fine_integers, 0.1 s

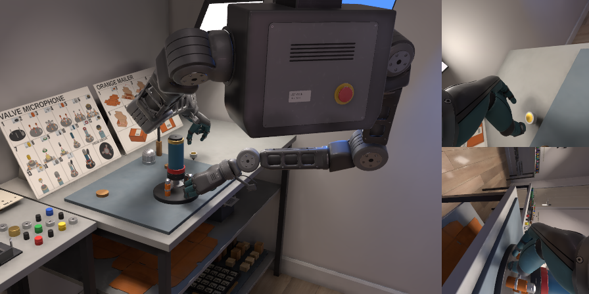R 356 170 37, 67 40 -62, -50 86 2, 5, tips 14 32 124, 15 61 126, 6 44 74, -10 40 66. L 691 65 89, 29 15 -94, -44 90 1, 30, tips 15 -16 124, 15 -77 125, 6 -44 75, -10 -40 66. Base. Camera -975 498 738, 89 -28 -37, -29 -96 3
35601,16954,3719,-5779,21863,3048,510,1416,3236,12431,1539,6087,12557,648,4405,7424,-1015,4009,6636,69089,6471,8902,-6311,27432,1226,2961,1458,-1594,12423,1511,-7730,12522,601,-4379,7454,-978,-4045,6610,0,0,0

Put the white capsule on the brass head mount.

35497,16335,2357,-5887,22063,2788,0,2115,3581,12399,1733,5124,12273,641,4395,7354,-1013,4009,6646,69194,6261,6216,-7058,27051,1386,2951,1507,-1554,12459,1494,-7717,12519,598,-4334,7448,-977,-4044,6641,0,-1,0
